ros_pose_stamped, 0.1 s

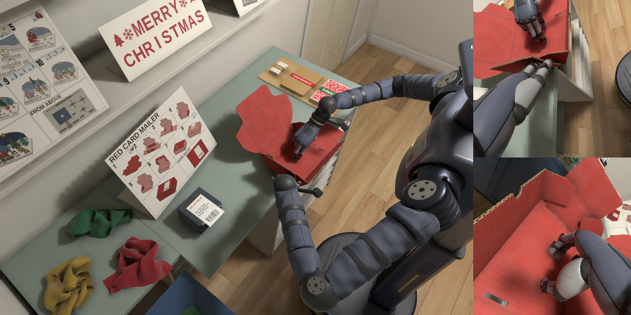R 470 -120 878, 15 0 -99, 19 98 2, 43, tips 14 22 123, 23 81 125, 6 79 125, -10 41 65, -21 40 59. L 425 179 951, -5 14 -99, -31 94 15, 30, tips 55 -104 74, 26 -143 97, 5 -153 102, -18 -145 97, -39 -121 88. Base. Camera 268 817 2033, 29 -53 -79, -88 -48 0
right_pose: {position: {x: 0.4701, y: -0.1202, z: 0.8775}, orientation: {x: 0.094, y: 0.993, z: 0.005, w: 0.075}}
right_gripper: {position: 0.0430}
right_thumb: {thumb_x: 0.0143, thumb_y: 0.0224, thumb_z: 0.1232}
right_index: {index_x: 0.0231, index_y: 0.0812, index_z: 0.1248}
right_middle: {middle_x: 0.0062, middle_y: 0.0795, middle_z: 0.1253}
right_ring: {ring_x: -0.0098, ring_y: 0.0405, ring_z: 0.0649}
right_little: {little_x: -0.0209, little_y: 0.0396, little_z: 0.0587}
left_pose: {position: {x: 0.4250, y: 0.1793, z: 0.9509}, orientation: {x: 0.156, y: -0.985, z: -0.072, w: 0.012}}
left_gripper: {position: 0.0297}
left_thumb: {thumb_x: 0.0555, thumb_y: -0.1036, thumb_z: 0.0743}
left_index: {index_x: 0.0264, index_y: -0.1433, index_z: 0.0966}
left_middle: {middle_x: 0.0046, middle_y: -0.1534, middle_z: 0.1020}
left_ring: {ring_x: -0.0181, ring_y: -0.1450, ring_z: 0.0974}
left_little: {little_x: -0.0393, little_y: -0.1207, little_z: 0.0881}
base: {forward: 0.0000, left: 0.0000, turn_left: 0.000}

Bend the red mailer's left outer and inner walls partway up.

right_pose: {position: {x: 0.4696, y: -0.1260, z: 0.8662}, orientation: {x: 0.094, y: 0.993, z: -0.004, w: 0.071}}
right_gripper: {position: 0.0501}
right_thumb: {thumb_x: 0.0146, thumb_y: 0.0145, thumb_z: 0.1244}
right_index: {index_x: 0.0234, index_y: 0.0797, index_z: 0.1251}
right_middle: {middle_x: 0.0061, middle_y: 0.0797, middle_z: 0.1254}
right_ring: {ring_x: -0.0098, ring_y: 0.0405, ring_z: 0.0642}
right_little: {little_x: -0.0206, little_y: 0.0397, little_z: 0.0587}
left_pose: {position: {x: 0.4450, y: 0.1678, z: 0.9507}, orientation: {x: 0.100, y: -0.994, z: -0.049, w: 0.009}}
left_gripper: {position: 0.0303}
left_thumb: {thumb_x: 0.0563, thumb_y: -0.1041, thumb_z: 0.0743}
left_index: {index_x: 0.0261, index_y: -0.1441, index_z: 0.0956}
left_middle: {middle_x: 0.0045, middle_y: -0.1535, middle_z: 0.1019}
left_little: {little_x: -0.0404, little_y: -0.1229, little_z: 0.0849}
